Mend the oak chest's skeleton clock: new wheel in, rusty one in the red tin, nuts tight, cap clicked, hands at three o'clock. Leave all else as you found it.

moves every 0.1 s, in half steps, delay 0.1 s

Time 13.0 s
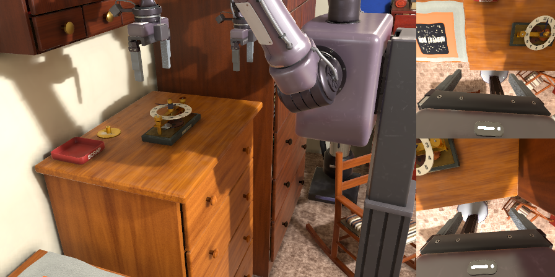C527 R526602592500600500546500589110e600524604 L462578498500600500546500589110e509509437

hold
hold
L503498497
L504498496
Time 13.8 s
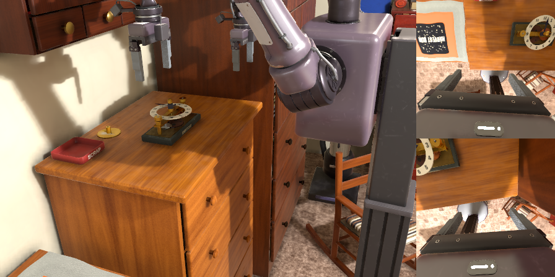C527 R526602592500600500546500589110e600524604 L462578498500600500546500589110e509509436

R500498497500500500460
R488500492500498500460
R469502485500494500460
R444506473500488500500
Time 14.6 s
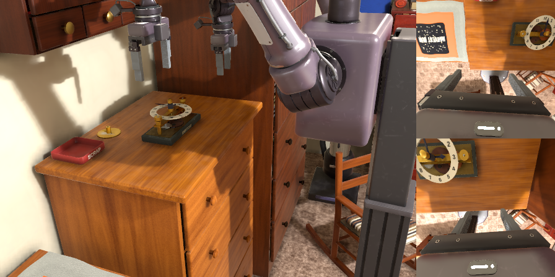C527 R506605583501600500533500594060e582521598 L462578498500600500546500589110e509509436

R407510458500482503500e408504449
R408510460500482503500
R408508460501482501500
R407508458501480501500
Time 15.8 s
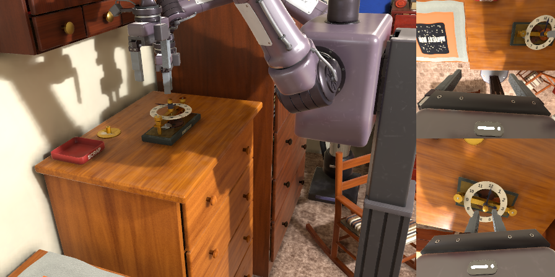C527 R463613565500600500504500600029e540532568 L462578497500600500546500589110e510509436

hold
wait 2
R506498503
hold
hold
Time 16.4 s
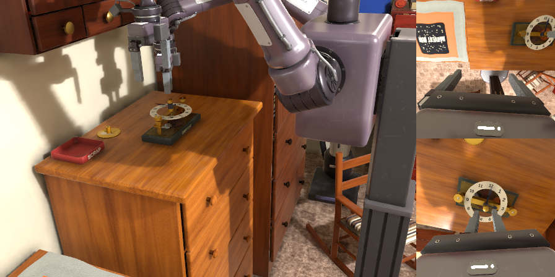C527 R463613565500600500504500600029e541532568 L462578497500600500546500589110e510509436

R504500502
hold
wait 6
L506498503
hold
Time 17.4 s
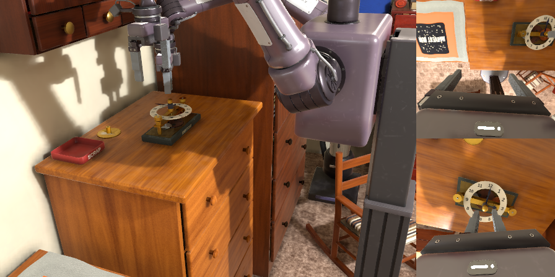C527 R463613565500600500504500600029e541532569 L462578497500600500546500589110e510509436

hold
hold
R506508500
R506518500
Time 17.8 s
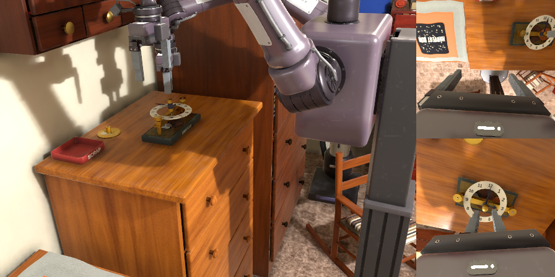C527 R463613565500600500504500600029e541532569 L462578498500600500546500589110e510509436

R506528500497500500500
R504534499
R504532499 L503500503
R504524499e488524508
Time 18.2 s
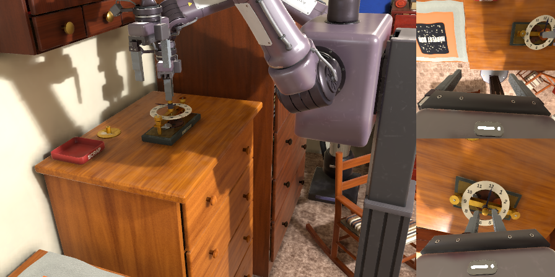C527 R463620565500600499504501600029e540534571 L462578498500600500546500589110e510509436

hold
R504502502
hold
hold
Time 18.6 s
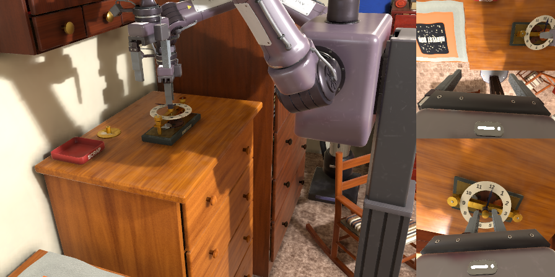C527 R463622565500600499504501600029e539537573 L462578498500600500546500589110e509509436

R504498499500500500472
hold
hold
hold
hold
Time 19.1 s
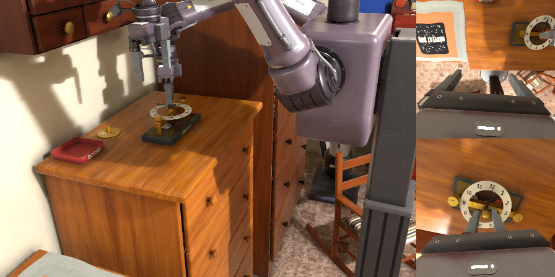C527 R463622564500600499504501600029e539537573 L462578498500600500546500589110e509509436

hold
hold
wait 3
R504486502 L504506513500518500460
R504472504 L505514528500540500460
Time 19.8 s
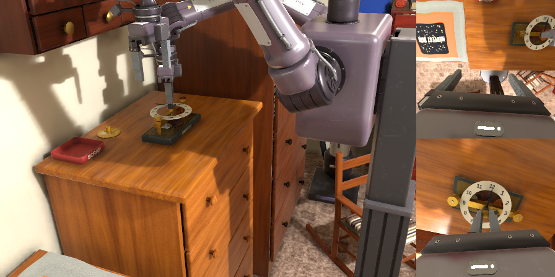C527 R463622564500600499504501600015e539537573 L462578498500600500546500589110e509509436

R508460514 L505524550500564500460
R516470529 L506532565500584500500
R521490552 L507538575500594500500e477514560
R526508572 L506538577501596501460e471522560
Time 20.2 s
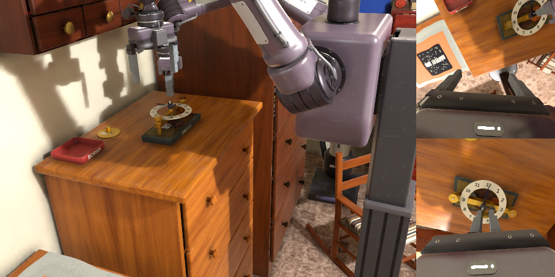C527 R464616567500600499504501600015e541534573 L462583507501600500581500559102e508509444

R529518585 L504538575501596501460e472524561
R532522590 L504538572501596501460e479524566
R535526593e517524547 L504536572501596501460e483526567
R535528590e513530546 L505536570500596500460e488530572
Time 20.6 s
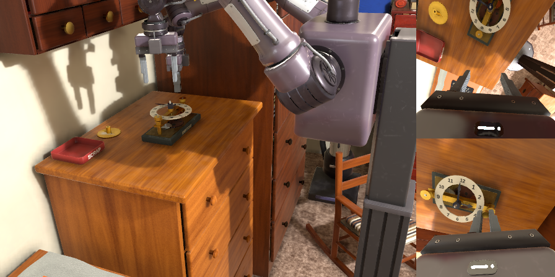C527 R469619585500600499504501600015e546534582 L463592524500600500600500490069e502513457

R532536587e510538543 L506536571500596500473e492532573
R530546582 L504538572501596499500e497534573
R528556577e504546534 L503538571501596499500e504534575
R526560572503500500500e502552531 L503538568501596501500e509536574
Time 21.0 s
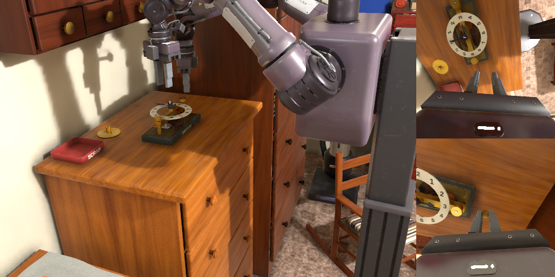C527 R476628605500600499504501600015e550541593 L463600540501600499567499426028e501519472

R523558560e498550524 L503536568501596501500e507546575
R520550547e497548517 L503536568501594501500e510554575
R513544529 L502538561503588500500
R508540509 L502536552501578499500
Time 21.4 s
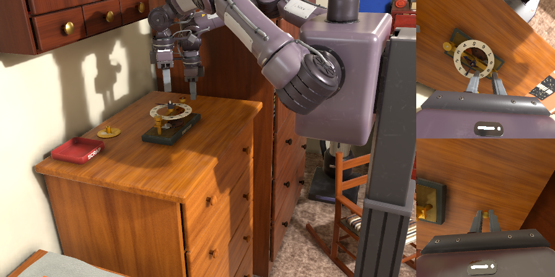C527 R480641619500600500504500600015e551551600 L463609557500600499501499400028e503528487

R503526497 L502532531501552501500
R502512493 L502528511501524501500
R502502493 L501514499
hold
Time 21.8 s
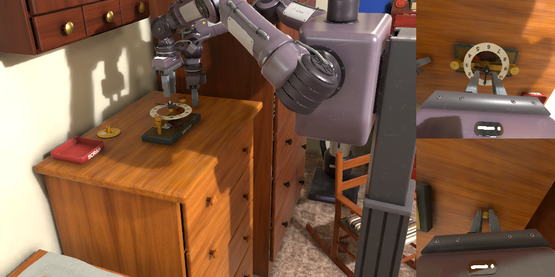C527 R481647621500600500504500600015e551555601 L463617565500600499462499408028e506534495

hold
L503500497
hold
hold
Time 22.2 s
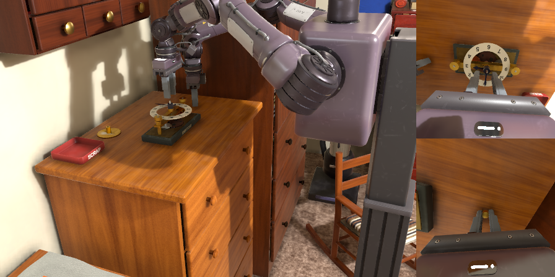C527 R481647621500600500504500600015e551555601 L463617565500600500461500408028e505534495

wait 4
L499498493
L497498491
hold
hold
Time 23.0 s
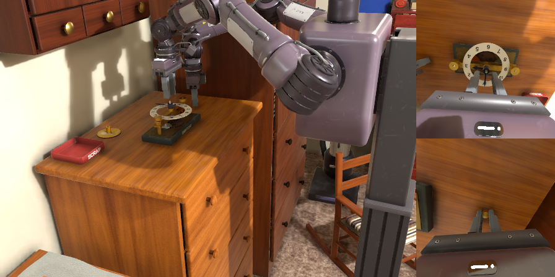C527 R481647621500600500504500600015e551555601 L463617565500600500462500408028e505534495

hold
R503500497500500500519
hold
hold
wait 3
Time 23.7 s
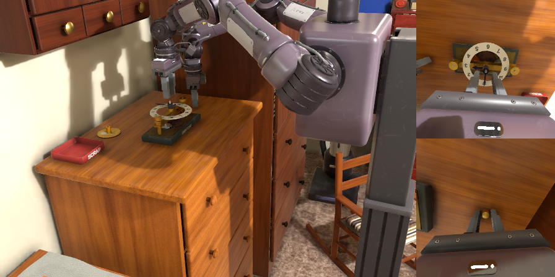C527 R481648621500600500504500600031e551555601 L463617565500600500462500408028e505534495

R502492496 L503502494500502500500
R502478496 L502510493
R500464494500502500500 L499520493
R500452489500510500500 L499532493e484532509
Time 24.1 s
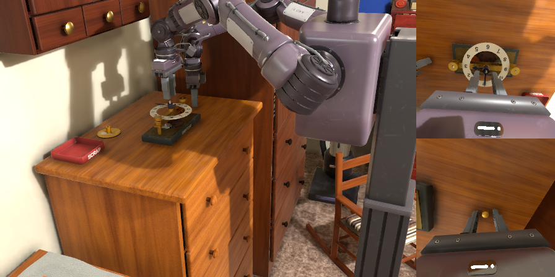C527 R481646621500600500504500600034e551554601 L463618565500600500461500408028e505534495

R497442479500522500500 L500536494e481536506
R491430461500546500500 L500530494e486532508
R485422443500568500500 L503520494e491524508
R483418434500580500500e479462462 L503510494
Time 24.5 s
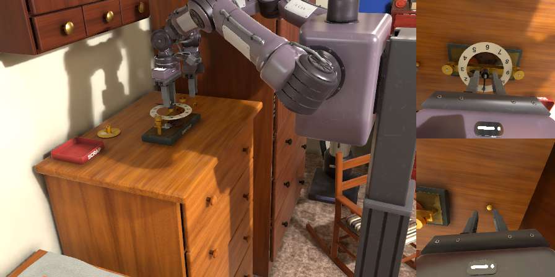C527 R479634617500600499523501597034e552549599 L462625564500600500461500408028e501539495

R484426439500576500500e476456454
R490446454501556499500e480472461
R495468472499536499500
R499486487
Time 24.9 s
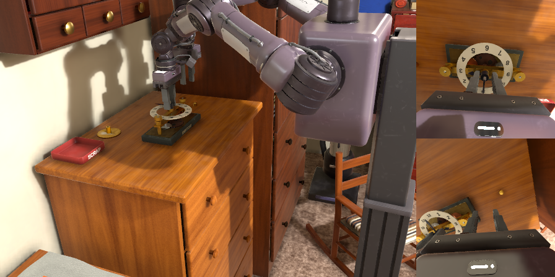C527 R476618605500600500569500573034e550540593 L463627564500600500461500408028e501540495

R502498496500504500500
R503500497
hold
hold
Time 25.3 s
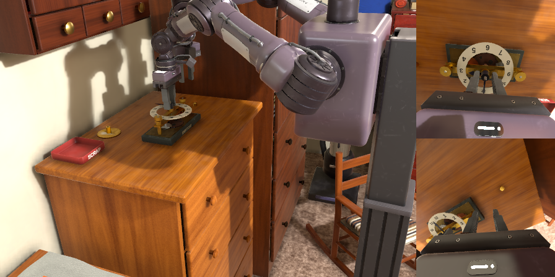C527 R475617604500600500574500567034e549540592 L462627564500600499461500408028e501540496

hold
R503500494
R502500493 L503500494
L503500494
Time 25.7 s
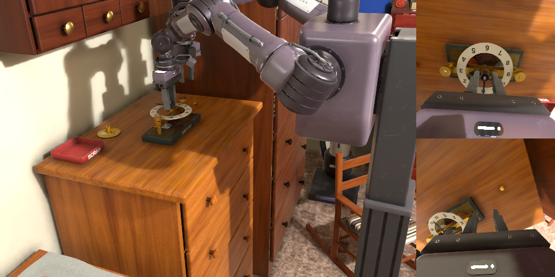C527 R475617603500600500574500567034e549540592 L462627564500600500461500408028e501540496

R502498493
hold
hold
L502498496501500501479
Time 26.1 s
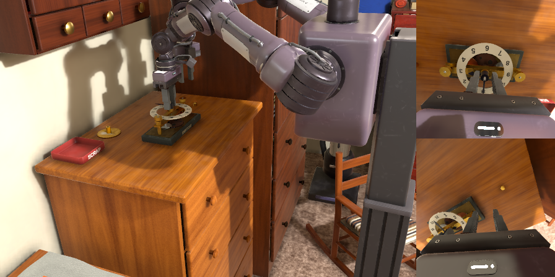C527 R475617603500600500574500567034e549540591 L463627564500600500461500408028e501540495

hold
hold
hold
hold
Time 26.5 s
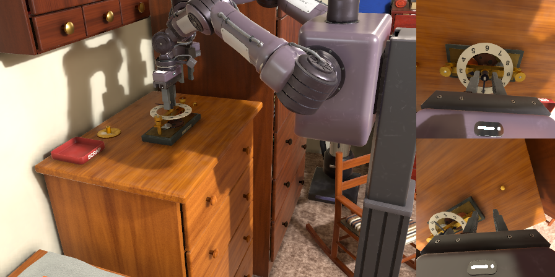C527 R475617603500600500574500567034e549540591 L463627564499600500461500408028e501540495

hold
hold
hold
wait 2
L499482493
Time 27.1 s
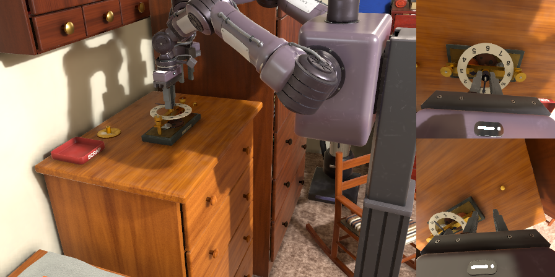C527 R475617603500600500574500567034e549540591 L463627564500600500461500408017e501540495

L500466492e507500507
L499446490500500500500e510494505
R504496493 L493436484
R502496482 L479440468
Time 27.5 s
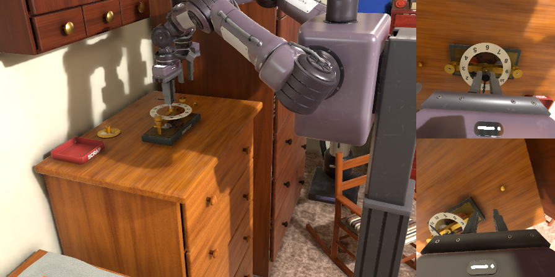C527 R475617603500600500574500567034e549539591 L463620564501600500460500408017e501538495

R498496466e489498485 L466466452
R493498446e487490477 L450506435e464510470
R488498434e485492475 L436530423e449524460
R488500437 L435542418e448528456
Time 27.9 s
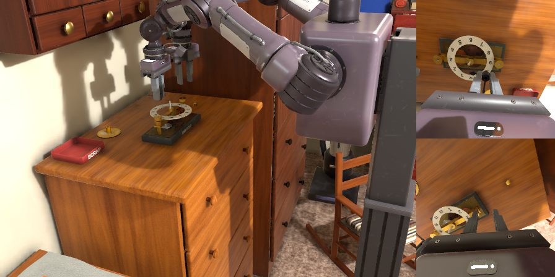C527 R474616595500600500574500567034e549538589 L454616553500600500461500408017e498535489

R493504449 L438546421e455528457
R501512469 L446558427e456540462
R503516486 L451568436e457552466
R503510494 L457574442e461558473
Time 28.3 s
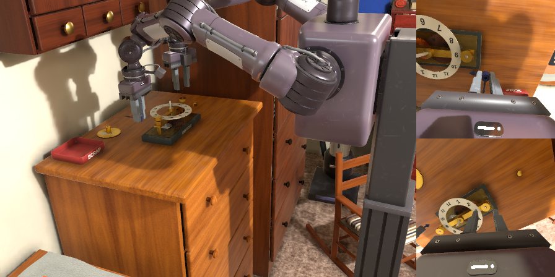C527 R472618586500600500574500567034e547537587 L440628537500600500460500408017e487540477

L461572449e470556482
R503500500 L476562468e479554492
L491550484
L500532494
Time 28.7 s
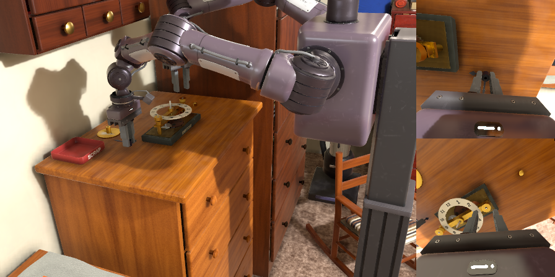C527 R472619585500600500574500567034e547538588 L433643528500600500460500408017e480551471

L503516497
hold
L504500499
hold
R503500497
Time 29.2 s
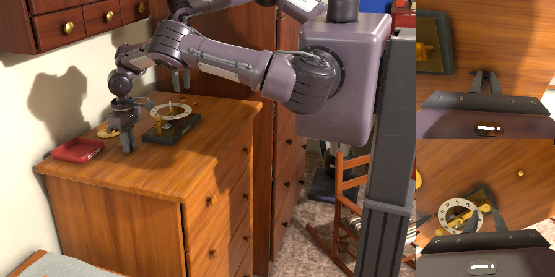C527 R472619586500600500574500567034e547538588 L432647528500600500460500408017e479555471

hold
hold
R504500502
hold
hold
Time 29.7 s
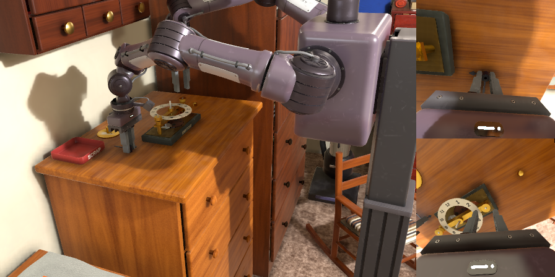C527 R472619586500600500574500567034e547538588 L432647528500600500461500408017e479555471

hold
L503500497500500500517
hold
hold
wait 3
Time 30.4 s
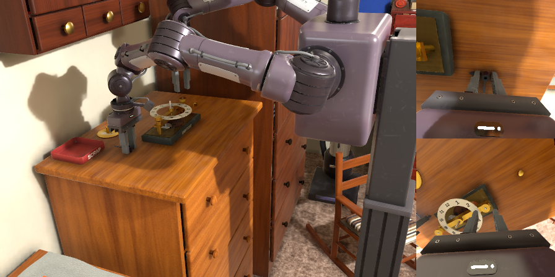C527 R472619586500600500574500567034e547538588 L432647528500600500460500408033e479555472

hold
hold
R504504499 L504488499
R504512499500498500500 L504474499
R503524500 L506458500500508500500
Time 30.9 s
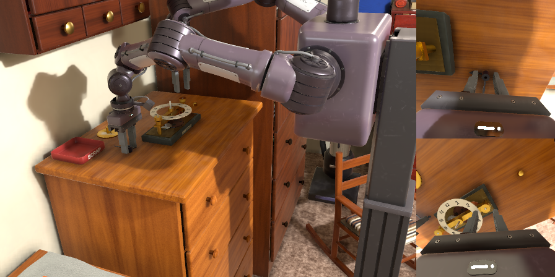C527 R472620586500600500574500567034e547538588 L432646528500600500460500408034e480554471

R503534500501498501500 L510446502500524500500
R504534499 L519442509500550500500
R504528499 L528446515500580500500
R504518499 L533450521500598500500e521468516
